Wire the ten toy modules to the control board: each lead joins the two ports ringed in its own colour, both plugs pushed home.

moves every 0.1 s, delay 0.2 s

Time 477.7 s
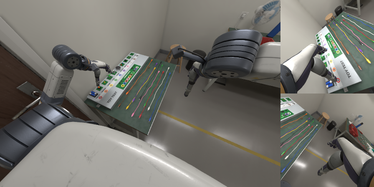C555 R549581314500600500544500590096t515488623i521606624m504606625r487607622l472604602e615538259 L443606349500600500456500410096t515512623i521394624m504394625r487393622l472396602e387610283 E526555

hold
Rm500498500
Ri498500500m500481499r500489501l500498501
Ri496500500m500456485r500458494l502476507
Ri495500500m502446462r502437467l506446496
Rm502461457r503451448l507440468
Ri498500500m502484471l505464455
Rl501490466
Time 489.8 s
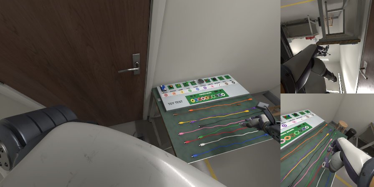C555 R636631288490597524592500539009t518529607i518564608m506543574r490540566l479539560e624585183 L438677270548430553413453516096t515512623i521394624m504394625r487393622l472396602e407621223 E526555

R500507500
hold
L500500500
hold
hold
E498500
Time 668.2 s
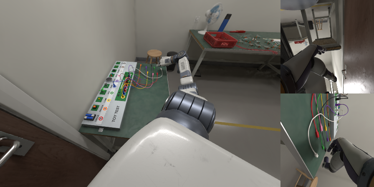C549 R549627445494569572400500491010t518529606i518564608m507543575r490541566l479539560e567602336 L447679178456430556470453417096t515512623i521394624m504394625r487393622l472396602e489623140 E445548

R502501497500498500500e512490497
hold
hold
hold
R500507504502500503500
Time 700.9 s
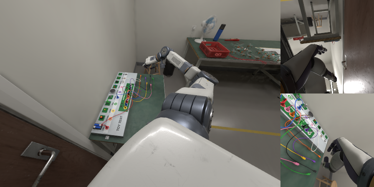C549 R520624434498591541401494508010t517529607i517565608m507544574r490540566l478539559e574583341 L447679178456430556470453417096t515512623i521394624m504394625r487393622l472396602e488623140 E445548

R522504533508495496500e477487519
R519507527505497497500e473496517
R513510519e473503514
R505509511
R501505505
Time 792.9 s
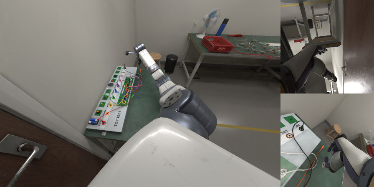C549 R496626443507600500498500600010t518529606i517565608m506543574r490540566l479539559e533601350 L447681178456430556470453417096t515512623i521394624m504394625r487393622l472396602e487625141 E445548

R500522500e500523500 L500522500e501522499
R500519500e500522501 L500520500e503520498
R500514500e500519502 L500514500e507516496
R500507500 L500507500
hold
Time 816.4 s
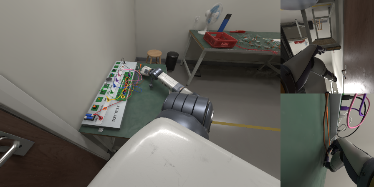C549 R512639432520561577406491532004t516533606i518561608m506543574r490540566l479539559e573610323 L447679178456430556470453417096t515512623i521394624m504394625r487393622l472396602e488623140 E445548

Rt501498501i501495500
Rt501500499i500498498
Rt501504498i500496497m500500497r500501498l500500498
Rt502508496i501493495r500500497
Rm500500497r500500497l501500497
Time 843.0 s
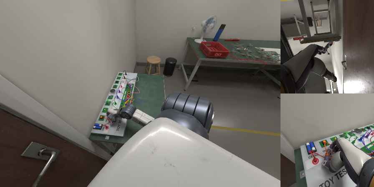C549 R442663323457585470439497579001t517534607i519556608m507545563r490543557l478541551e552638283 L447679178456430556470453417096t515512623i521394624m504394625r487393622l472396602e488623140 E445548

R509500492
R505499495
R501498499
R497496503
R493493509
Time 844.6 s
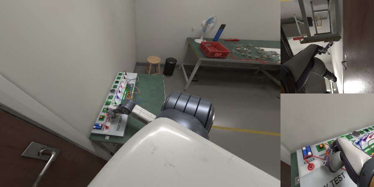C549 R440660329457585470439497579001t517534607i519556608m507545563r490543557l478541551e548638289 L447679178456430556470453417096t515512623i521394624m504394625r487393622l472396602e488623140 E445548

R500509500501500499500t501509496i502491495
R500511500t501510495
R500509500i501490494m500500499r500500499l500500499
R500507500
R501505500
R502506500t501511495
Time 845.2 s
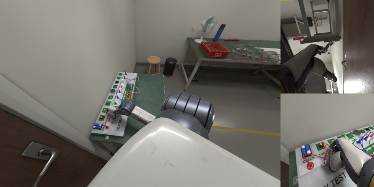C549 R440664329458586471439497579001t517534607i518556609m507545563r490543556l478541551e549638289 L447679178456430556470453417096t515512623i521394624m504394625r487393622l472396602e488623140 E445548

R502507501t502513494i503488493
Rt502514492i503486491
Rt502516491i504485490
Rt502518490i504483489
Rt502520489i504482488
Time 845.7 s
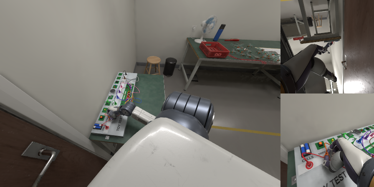C549 R440665330458586471439497579001t518534606i519556608m507545563r490543556l478541551e549638289 L447679178456430556470453417096t515512623i521394624m504394625r487393622l472396602e488623140 E445548

hold
R500505499t502523485i505478484
R500506499t502524484i505477483
R500508499
R500510499i505477482
R501511499
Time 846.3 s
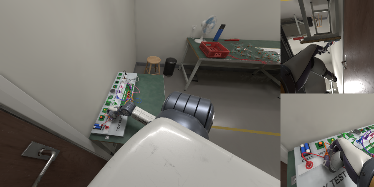C549 R440665330458586471439496579001t518534606i519556608m507545563r490543556l478541551e549638289 L447679178456430556470453417096t515512623i521394624m504394625r487393622l472396602e488623141 E445548

R501513498
R500514498
R500513498
R500515498
R500517498
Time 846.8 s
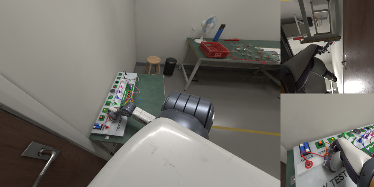C549 R440666330457586471439496579001t518535606i519556608m507545563r490543556l478541551e549638288 L447679178456430556470453417096t515512623i521394624m504394625r487393622l472396602e488623141 E445548

R500517497
hold
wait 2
R499510498
R499504499
R498500499
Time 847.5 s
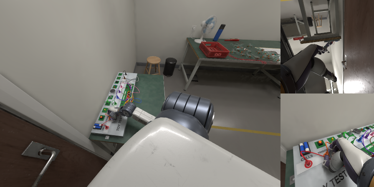C549 R440667331457586472439495579001t519535605i519556608m507545563r490543556l478541551e549638289 L446679179456430556470453417096t515512623i521394624m504394625r487393622l472396602e488623141 E445548

R498497499
R498497499
Rt503525484
hold
hold
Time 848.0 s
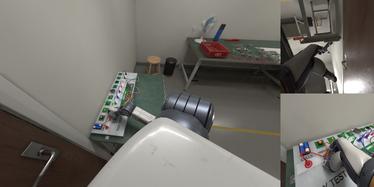C549 R440666330459586471439497579000t518535607i519556609m507545563r490543556l478541551e549638288 L447679178456430556470453417096t515512623i521394624m504394625r487393622l472396602e488623140 E445548

Rt503522485i505479483m500500501r500500501l500500501
R498499499t501511494i502491492m500499505r500499502l501498502
R498500499t499496499i499507498m500499506r500498505l501498505
Rt499492499i498513499m500498508r500498508l501498507
Rt499488501i498515500m499500506r500499507
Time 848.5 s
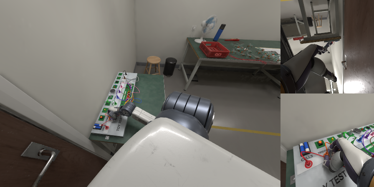C549 R440666330458586471439497579001t518535606i519557607m507544567r490541559l478540553e549638288 L447679178456430556470453417096t515512623i521394624m504394625r487393622l472396602e488623140 E445548

R500499501i499509500m499501505
R501496501t500496500i500502500r500500502l500500502
R503490502
R506478506t500501500
R511464512501498500500t500501500
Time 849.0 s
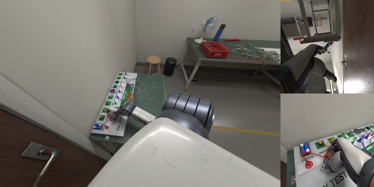C549 R440665330458586471439497579018t517523606i517570608m506544574r490540566l478539560e549638289 L447679178456430556470453417096t515512623i521394624m504394625r487393622l472396602e488623140 E445548

R515453521506492499500
R519449528512485498500
R523451535518476496500
R525455541523469495500e529454570
R525463544526465495500
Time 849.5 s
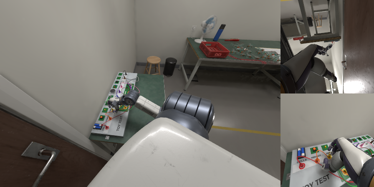C549 R448644341465591476425489566018t517524606i517570608m506544574r490540566l478539560e557630308 L447679178456430556470453417096t515512623i521394624m504394625r487393622l472396602e488623140 E445548

R525469546528464495500
R525473546528463495500e521446544
R525477546528463495500e514453533
R524481546528463495500e508461526
R524483545528463495500e504467521
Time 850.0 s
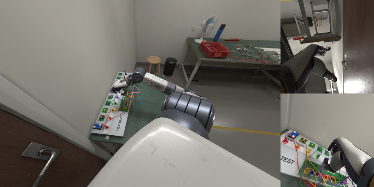C549 R461629363481598505402481504018t517524606i517570608m506544574r490540566l478539560e568604333 L447679178456430556470453417096t515512623i521394624m504394625r487393622l472396602e488623140 E445548

R523486543527465495500e500475517
R521487541524469496500
R516491535517479497500
R511494528509488498500
R506498518504495499500
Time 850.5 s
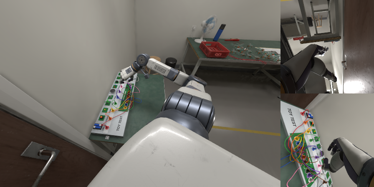C549 R472622385477591533414497449018t517524606i517570608m506544574r490540566l478539560e569592341 L447679178456430556470453417096t515512623i521394624m504394625r487393622l472396602e489623140 E445548

R503499510
hold
R500500501
hold
hold
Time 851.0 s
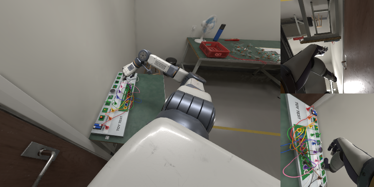C549 R474621390477590536416500445018t517524606i517570608m506544574r490540566l478539560e568591342 L447679178456430556470453417096t515512623i521394624m504394625r487393622l472396602e489623140 E445548

hold
hold
hold
hold
hold
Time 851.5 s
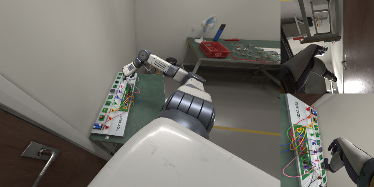C549 R474621390477590536416500445018t517524606i517570608m506544574r490540566l478539560e568591342 L447679178456430556470453417096t515512623i521394624m504394625r487393622l472396602e489623140 E445548

hold
hold
hold
hold
hold
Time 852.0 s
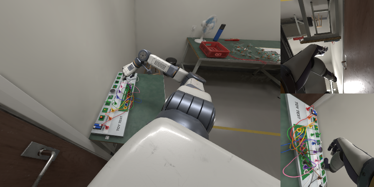C549 R474621390477590536416500445018t517524606i517570608m506544574r490540566l478539560e568591342 L447679178456430556470453417096t515512623i521394624m504394625r487393622l472396602e489623140 E445548

done
